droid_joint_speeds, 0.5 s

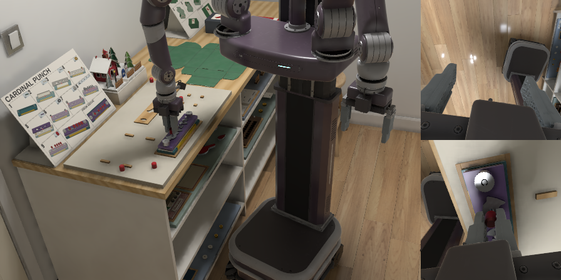R joints 20 43 40 101 -1 -4 -34, 330 -284 89, 0 0 -100, 25 -97 0, 17. L joints 38 20 17 101 0 42 -38, 364 425 340, 0 0 -100, 0 -100 0, 94. Torso joints 861. Base. Camera 1393 782 1048, -63 -53 -56, -60 80 -7

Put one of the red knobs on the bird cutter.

[0.00, 0.04, 0.00, -0.04, 0.00, -0.01, 0.00, 1.00, 0.00, 0.00, 0.00, 0.00, 0.00, 0.00, 0.00, 0.00, 0.000, 0.000, 0.000, 0.000]
